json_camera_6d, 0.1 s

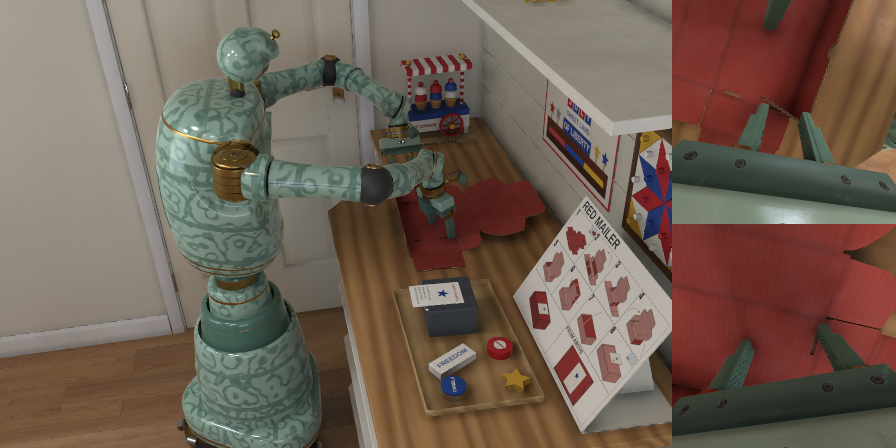R 292 7 1938, 25 77 59, 48 44 -76, 80. L 197 -134 2043, 12 98 16, -98 14 -14, 39. Base. Camera 1072, -8 -84 -53
{"right": {"position": [0.292, 0.007, 1.938], "rotation": [0.842, -0.473, 0.259, 0.480, 0.436, -0.761], "gripper": 0.080}, "left": {"position": [0.197, -0.134, 2.043], "rotation": [0.164, 0.142, -0.976, -0.979, 0.143, -0.144], "gripper": 0.039}, "base": [0.000, 0.000, 0.000]}

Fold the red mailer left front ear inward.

{"right": {"position": [0.292, 0.019, 1.944], "rotation": [0.846, -0.464, 0.262, 0.480, 0.451, -0.753], "gripper": 0.080}, "left": {"position": [0.231, -0.157, 2.057], "rotation": [0.493, 0.053, -0.869, -0.857, 0.203, -0.474], "gripper": 0.036}, "base": [0.000, 0.000, 0.000]}
